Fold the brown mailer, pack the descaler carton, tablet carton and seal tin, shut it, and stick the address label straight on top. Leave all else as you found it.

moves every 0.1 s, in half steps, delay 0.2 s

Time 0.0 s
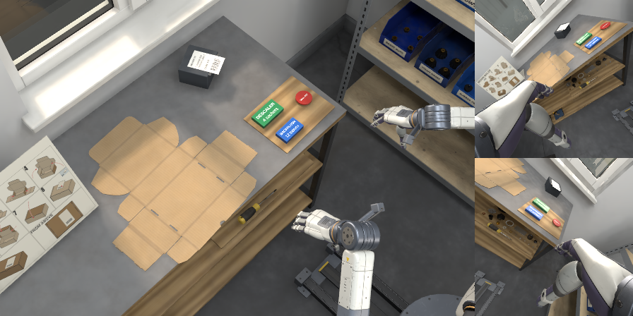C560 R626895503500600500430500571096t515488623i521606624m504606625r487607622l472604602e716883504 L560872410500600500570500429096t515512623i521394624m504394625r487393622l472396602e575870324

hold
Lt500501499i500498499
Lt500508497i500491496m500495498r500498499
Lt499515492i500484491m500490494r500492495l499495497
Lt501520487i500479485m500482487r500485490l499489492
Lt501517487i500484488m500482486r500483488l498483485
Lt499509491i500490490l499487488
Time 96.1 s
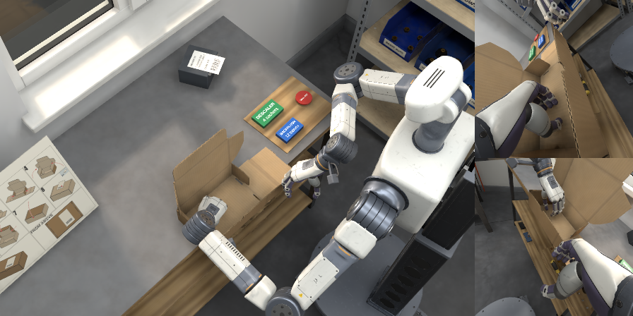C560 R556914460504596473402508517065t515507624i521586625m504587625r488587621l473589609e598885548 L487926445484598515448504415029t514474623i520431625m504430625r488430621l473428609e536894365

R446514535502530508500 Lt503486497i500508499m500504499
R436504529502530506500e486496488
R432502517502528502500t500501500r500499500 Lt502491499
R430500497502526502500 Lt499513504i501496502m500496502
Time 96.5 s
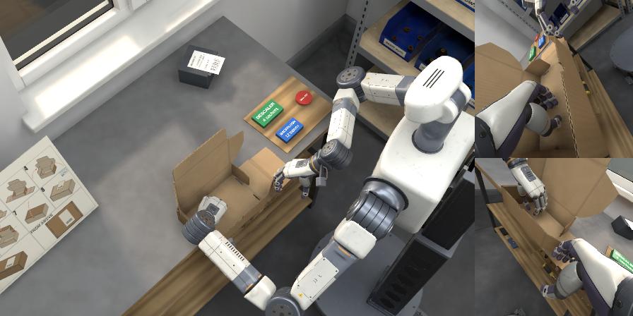C560 R547919467491596475407501537065t515507624i521586625m504586625r488587621l473589609e601890547 L488926446485598516448506415017t515466621i520434624m504434624r488430621l473428609e537894365

R432498481500526502500t500502500i500499500m500499500r500497500l500497500 Li501494502m500496501
R440498471498522502500t500507500i500497500m500498500l500497500 Lt499515503i501493502m500497501
R464500480498512500500t500512500i500494500m500496500l499499500 Lt499516503i501493502
R486502492t499500500i500500501m500498500 Lt499518503i501493502
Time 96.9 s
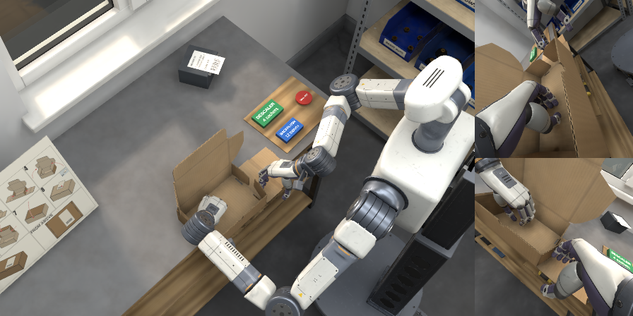C560 R533919466485596478416500554062t515508624i521585625m504586625r488585621l473586610e595890539 L488926446486598516448507415016t515464622i521434624m504431625r488430621l473428609e537894366

Rt500496500i500502500 Lt500519503i501492502
R496502500 L496504500500500500500t500520503
Rt500498500i500502500 Lt500521503i501491502
Lt501517502i500496501
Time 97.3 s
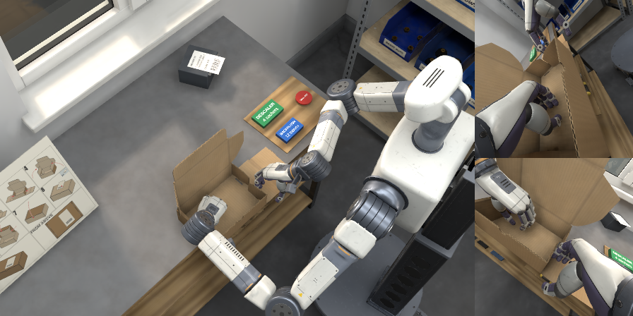C560 R531919464484596478418500557057t515511624i521583626m504583625r488584621l473583611e593890535 L488926446485598516448506415023t514469622i521433625m504430625r488430621l473428609e537894366

Ri501502500 Li499503500
Li499505499
Lt502507501
Rt500503500i500499500m500498500r500498500l499505498 Lt503505501
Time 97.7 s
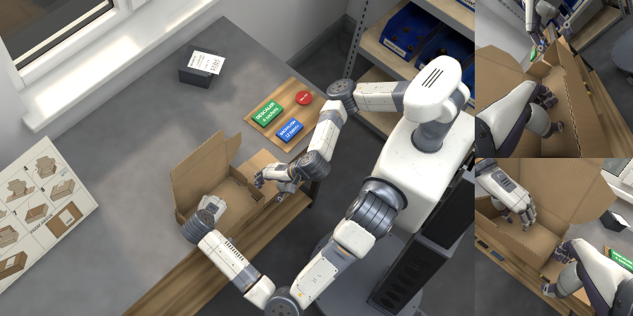C560 R530919464485596477418500557059t515510624i521584626m504583625r488584621l473583611e593890535 L487926446485598516448506415038t513482625i521427626m504430625r488430621l473428609e536894366

R482502484496506502500t500506500i500497500r500495500l499499498 L498516496t503504501
R462504466492514506500t501518498i500491499m500495499r500494500l499497498 L498526494498500498500t503503501
R461504457490514508500t502529494i500485498m500492498r500495500l500495499 L498530494t504502501
R470502466490510508500t503539487i500477496m500487497r500494500l500495499 Lt504501501
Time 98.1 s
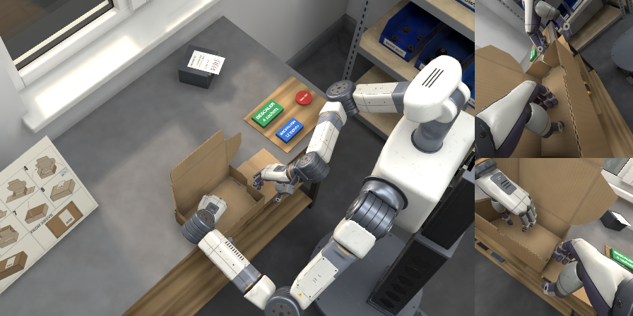C560 R528919462483596476420500559053t515514624i521582625m504582625r488581621l473583610e592890533 L487926446484597516448506415036t513482625i521430626m504430625r488430621l473428609e536894366

R480502480492506506500t503531488i500478496m500486498r500493500l500493500 Lt506501501
R486502488494504504500t504523490i499482495m500488498r500491500l500491500 Lt506501501
R488502494t504517493i499486496m500490499r500490500l500491500 Lt508501501
R490502494498500502500t505517492i500485495m500492499r500492500l500492500 Lt508500501
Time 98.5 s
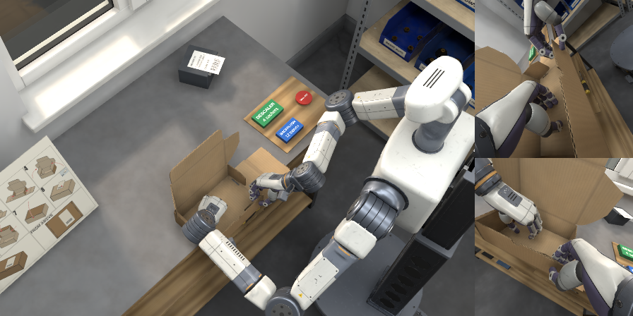C560 R524919456476593472424500565005t515545617i521563623m504567622r488573621l473575609e590893526 L487926446483597515448504415034t511479625i521430625m504430625r488430621l473428609e536894365

R490502494498500502500t506518492i500483495m500494500r500494500l500494500 Lt509499501
Rt506519491i500482494m501494499r500495500l500495500 Lt510498501
R490504492t506521489i500481493m501493498r500496500l500496500 Lt510497500
R490504490498500502500t507522489i500480493m500493498r500496500l500496500 Lt511496500
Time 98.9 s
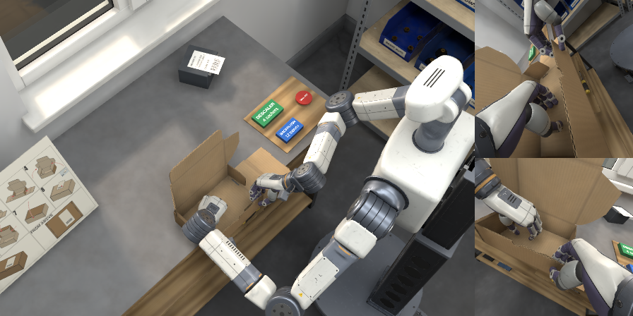C560 R523919455474592471425500566000t514546619i520562624m504560623r488563621l473565609e591893525 L487926446483597514448504415034t511480625i521431625m504430625r488430621l473428609e536894365

Rm500492497e496496498 Lt511495500
R490504490t507523488i499480492r500498500l500498500 Lt512494500i501499500
Rt507524487i499479491m501491496r500498500l500498500 Lt513493499
R490504490498498500500t506522488i499481492m500492497 Lt513492499
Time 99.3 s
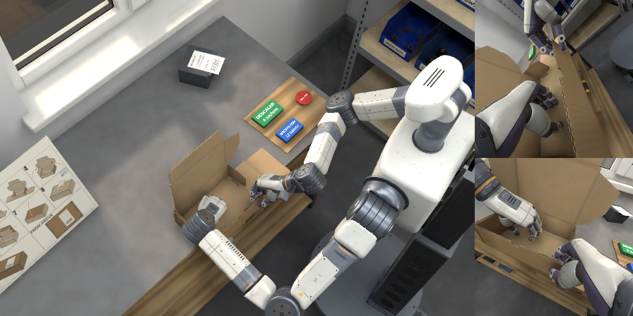C560 R523918455473592470425499567000t515545619i521561625m504559623r488559622l473561609e591893525 L487926446483597514448503415035t512481625i521431625m504430625r488430621l473428609e536893365

R492502492t502511496i499491498m500497499r500499500l499500500 Lt513491499
R494500492500496498500t499500500i499501500m500501500r500502500l500502500 Lt514490499
R496494492502494498500t500498500i500503500m500503500r500504500l500504500 Lt514489499
R500490492502492498500t500496500i500504500m500504500r500506500l500506500 Lt514488499i499499501
R506478496504488496500t501481502i500512499m500512500r500512500l499514500e484474512 Lt514488499
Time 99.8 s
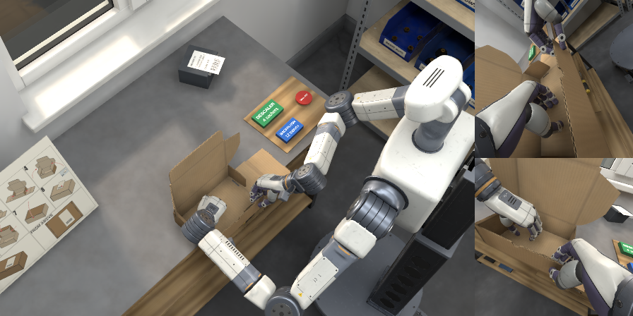C560 R523918454473592470425500566002t514544620i521562625m504560624r488557622l472560609e590893525 L487926446483597515448504415035t512480625i522431625m504430625r488430621l473428609e536893365

R510466504508486492500t500471504i500522499m500520500r500518500l500520501e472452522 Lt515488498
R508454510512482490500t501475504i500523499m500521501l499518500e464430528 Lt515488498
R506446514514480490500t500485502i500517499m500511501r500513500l501510499e460412531 Li499501500
R504454514512484492500t500493501i500505500m500502501e468418528 Lt515487497
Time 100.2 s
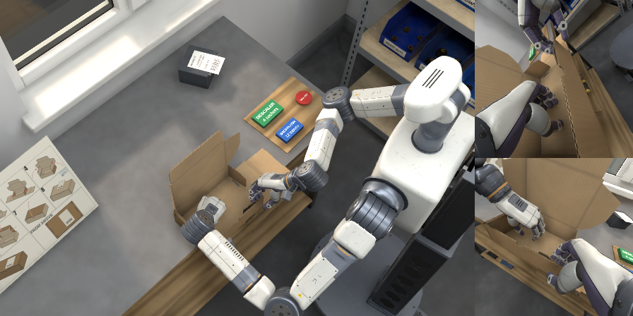C560 R525913453478593471420500561033t514527622i521578625m504573624r488571622l472575610e587887527 L486926445483597515447504415034t513479625i521430626m504430625r488430621l473428609e536893365

R502472510508490494500i500494501e482446516 Lt515487497i500501499
R498488504i500491501l500501500e492474506
Ri500493501
R496502500500500498500i500496500
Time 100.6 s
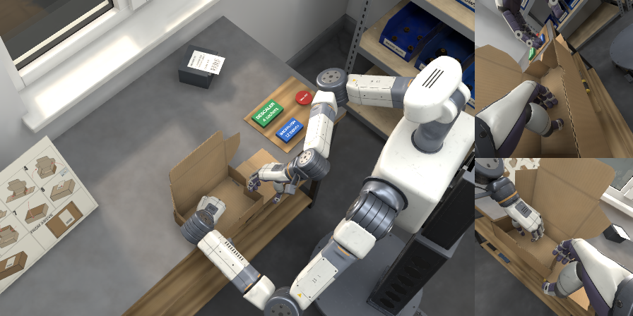C560 R527904456486596477414499551061t514511625i521591625m504583625r488583622l473585609e581872532 L486926445483597515448504415031t515477624i520430626m504430625r488430621l473428609e536893365

Lt514489498
hold
R498502502
R508508520504492508500 L506520502
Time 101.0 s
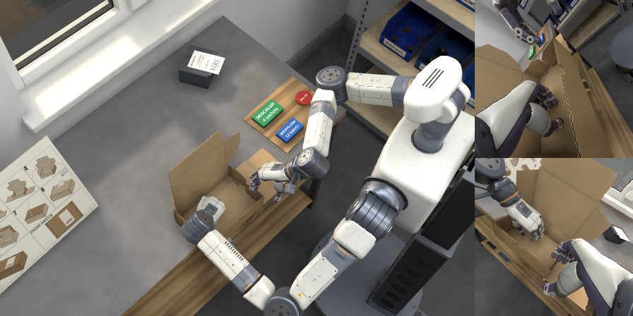C560 R527904456487597478414500551057t514511625i521583625m504583625r488584622l473586609e580871532 L486926445483597514448503415030t515476624i521431625m504430625r488430621l473428609e536893365

R521516544512484516500 L504508500
R531520560516480522500 L502506498
R535520562518478524500e541488577 L498506496502498496500t509495499
R535520560518476524500e545484575 L496514494t504500500
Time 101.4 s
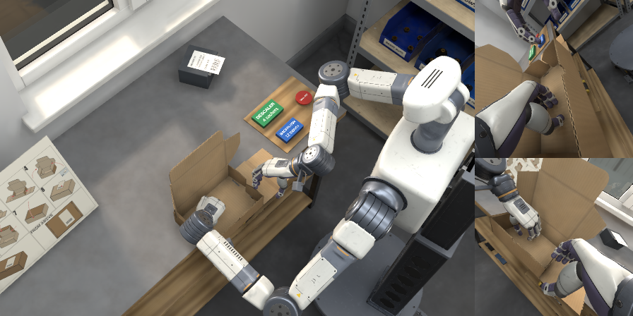C560 R530906462481596482411490544057t514511625i521583625m504583625r488584622l473586609e583871538 L486926445484598514447504415023t523469623i521431625m504430625r488430621l473428609e536893366

R535522558518476524500e553488575 L496524494t502503501
R535524560516478524500e559490571 L500526496500498498500t501507502
R533524562516478524500e563488567 L502526498t499511503
R531524562518478524500e569490565 Lt497513504
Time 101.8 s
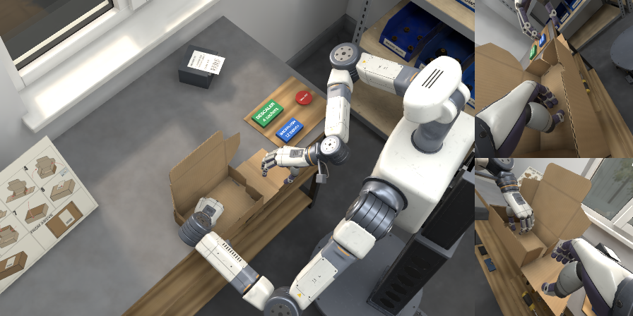C560 R538910475465593490408469525057t514511625i521583625m504583625r488584622l473586609e593869554 L485926444484598515448505415018t525463621i521430625m504430625r488430621l473428609e536893366

R531524560516478522500e575490561 Lt495516504
R527528554516480520500e573494553 Lt493518505i501500501
R521536548514482518500e567500541 Lt491520504
R510548528510486514500e546514521 Lt490522504i501499501
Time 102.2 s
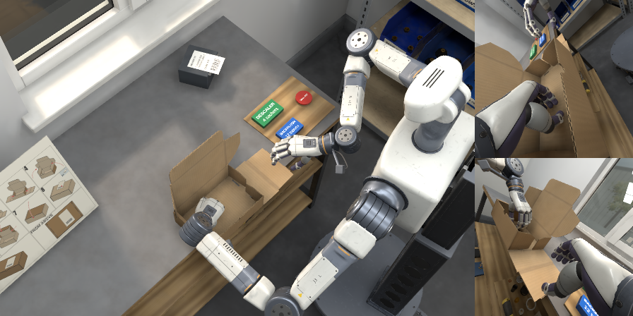C560 R545914489450587495413451506057t514511625i521583625m504583625r488584622l473586609e608866568 L486926444485598515449505414019t523464621i521431625m504430625r488430621l473428609e536893365

R496560510506490508500e522528500 Lt489524504
R480558490e494532484 Lt488525503
R468546476e474532472 Lt487527503i500497500
R464522472e468520474 Lt487528502
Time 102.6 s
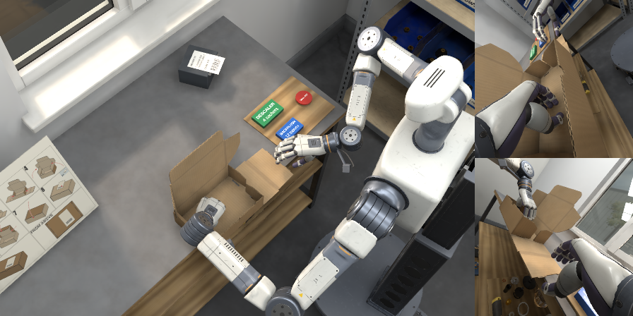C560 R547924494443582496418443494057t514511625i521583625m504583625r488584622l473586609e618869572 L486926444485598515449505414021t521467623i521432626m504430625r488430621l473428609e536893365

R468498476e470506480 Lt491526501
R474472482500500500500e474488490 Lt491527501i499500500
R480454486e480476498 Lt494526501i500501500
R482438488500498500500t502501500e482464504 Lt500519500
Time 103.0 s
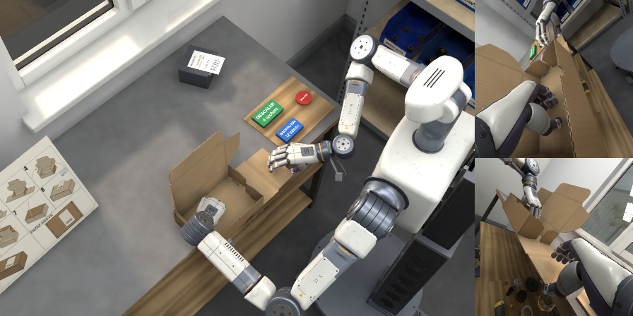C560 R541927488443582495418443494058t514510625i521583625m504583625r488584622l473586609e612873567 L486926445484598515449505414031t510476624i521430625m504430625r488430621l473428609e536893365

R478428484500496500500t503499500i500499500m500499500r500499500l500498500e478456504 L492526496t504511500
R472426478500494498500t502505500i500497500m500498500r500494500l500493500e470450498 Lt507503501
R464424474500494496500t502514499i500492500m500496499e464442494 Lt509498501
R454430469502492494500t502526497i499487499m500494499e458440485 Lt511495501
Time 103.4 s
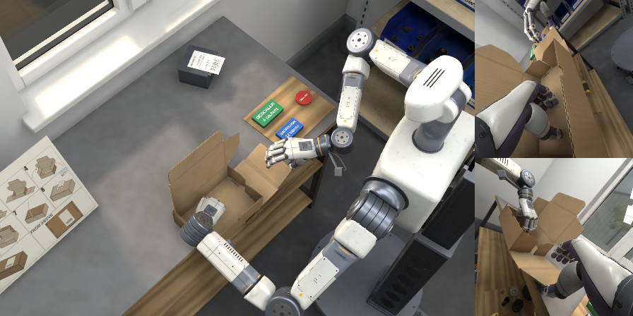C560 R538913485443582494419442492060t514508625i521582625m504583625r488583622l473584609e608866568 L486926445485598516448506414047t505493624i521431625m504430625r488430621l473428609e536893365

R444436463502490494500t503533492i499484497m500492498e454436479 Lt512492501
R439448459502488492500t500494500i500505500m500501500r500502500l500503500e454440473 Lt514489500i499500501
R433458457502488492500t499484502i501508501m500500501r500499500l499500500e454448465 Lt515486500
R431470453500490492500t499478504m500502502r500499500e455456461 Lt515484499
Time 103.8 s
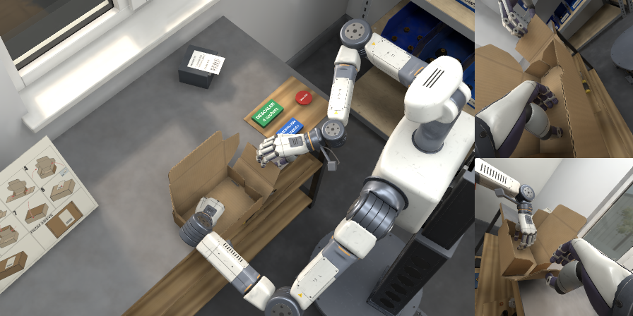C560 R529898478446584491417446486022t516535621i520567623m504575624r488578622l473579609e599853565 L485926444484597516448505415046t507491625i522429625m504430625r488430621l473428609e536893365

R429480449500490490500t500492502i500499501m500499501r500498500l500498500e453458453 Lt515483499i499502501
R433496453502490490500t501506500i500499500m500501500r500495500l500495500e457470451 Lt515482498i499503500
R439506457502490492500t502518498i500495499m500498499r500495500e463484454 Lt514483498
R448514465502492494500t501514498i500497499m500499499e471496460 Lt514484498
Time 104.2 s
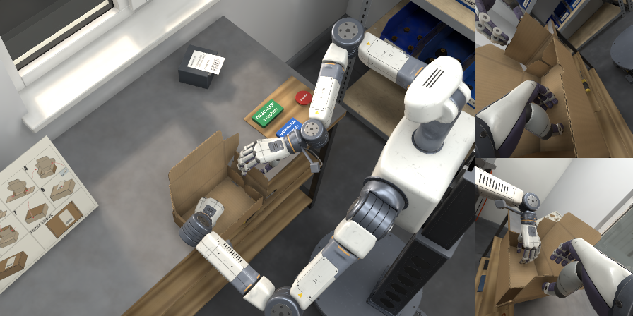C560 R516892468453588488415452478050t514511625i521576626m504577626r488577622l472579609e589843556 L485926444484597515448505414039t512483625i521429626m504430625r488430621l473428609e536893365

R458516473500496496500i500498500r500498500l500498500e476500466 Lt513484498i500504499
R476512486500498500500t500502499i500501500r500501500l500501500e488506482 Lt512484498
R494502502498498504500t501498500i500502500r500502500l500502500 Lt512484497i500503499
R518492526496500512500t501486501i500512501m500509501r500513500l501510501
